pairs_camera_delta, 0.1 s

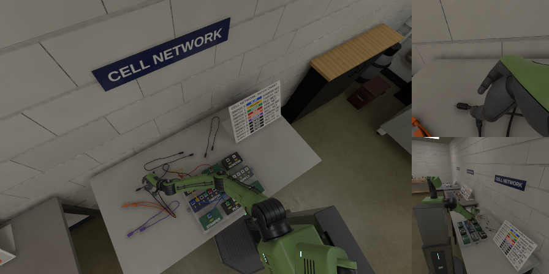R -372 295 1183, -62 55 56, -45 -83 31, 14, tips 15 26 124, 15 68 125, 6 44 75, -10 40 66. Base. Camera 2116, 2 -42 -91

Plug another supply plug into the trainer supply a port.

position x=-4 y=+4 z=+5 rotation rx=-2.7 ry=+0.2 rz=+1.7 grip=+1 thumb thumb_x=+0 thumb_y=+0 thumb_z=+0 index index_x=+0 index_y=+0 index_z=+0 middle middle_x=+0 middle_y=+0 middle_z=+0 ring ring_x=+0 ring_y=+0 ring_z=+0 | base forward=+0 left=+0 turn_left=+0.0
